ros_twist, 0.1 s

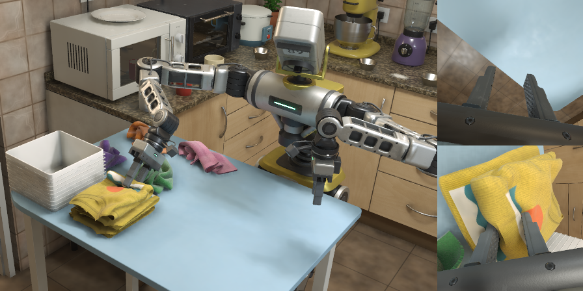R 553 -216 67, 70 2 -71, 71 3 70, 31. L 347 257 142, -1 0 -100, -85 -53 1, 40. Base. Camera 1507 774 906, -72 -52 -46, -61 79 6

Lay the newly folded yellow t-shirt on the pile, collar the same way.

right_twist: {linear: {x: -0.004, y: -0.003, z: 0.048}, angular: {x: 0.00, y: 0.00, z: 0.00}}
right_gripper: {position: 0.040}
left_twist: {linear: {x: 0.000, y: 0.000, z: 0.000}, angular: {x: 0.00, y: 0.00, z: 0.00}}
left_gripper: {position: 0.040}
cmd_vel: {linear: {x: 0.000, y: 0.000}, angular: {z: 0.00}}
